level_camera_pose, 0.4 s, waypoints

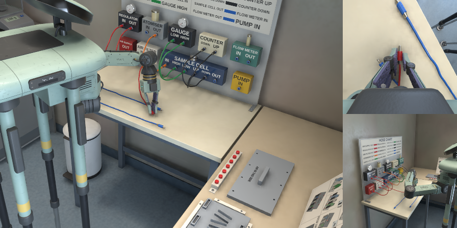R -20 956 1508, 13 96 -27, -90 0 -43, 11. Base. Camera 984, 4 54 84, 100 -8 0
R495739627513596473410500457011 B500500500

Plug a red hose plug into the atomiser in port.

R486715642523596482438501422000
